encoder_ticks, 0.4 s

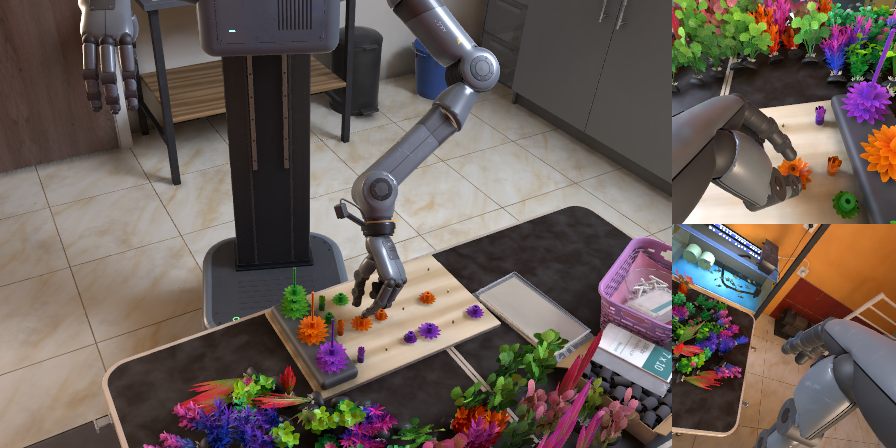R joints 68 98 -44 117 -92 74 -139, 500 -234 515, 0 0 -100, 100 0 0, 96, tips 17 -13 122, 29 106 123, 6 107 125, -18 107 121. L joints 23 48 -70 98 -2 -51 130, 527 136 55, 15 -43 -89, -81 -57 13, 5, tips 17 -31 124, 25 -62 125, 6 -44 75, -13 -40 67. Torso joints 594. Camera 1417 -81 929, -79 14 -60, 15 99 3
2824,3163,1547,3374,1007,2892,468,96,17,-13,122,29,106,123,6,107,125,-18,107,121,2311,2598,1247,3167,2029,1470,3524,5,17,-31,124,25,-62,125,6,-44,75,-13,-40,67,594

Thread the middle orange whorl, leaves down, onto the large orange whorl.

2824,3164,1547,3374,1007,2892,468,96,17,-13,122,29,106,124,6,107,125,-18,107,121,2308,2566,1246,3104,2013,1504,3528,2,17,-34,124,25,-58,125,6,-44,75,-13,-40,67,594
